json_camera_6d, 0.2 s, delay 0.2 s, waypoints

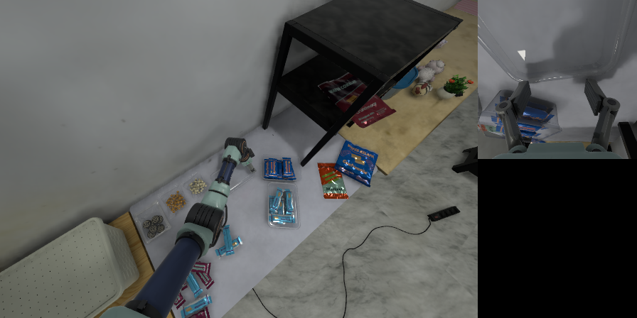R 58 27 846, 31 33 89, -42 -80 44, 80. Base. Camera 798, 0 -42 -91
{"arm": {"position": [0.058, 0.027, 0.846], "rotation": [-0.857, 0.505, 0.104, -0.416, -0.796, 0.440], "gripper": 0.080}, "base": [0.000, 0.000, 0.000]}

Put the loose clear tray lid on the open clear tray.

{"arm": {"position": [0.055, 0.030, 0.851], "rotation": [-0.860, 0.499, 0.105, -0.411, -0.801, 0.436], "gripper": 0.080}, "base": [0.000, 0.000, 0.000]}
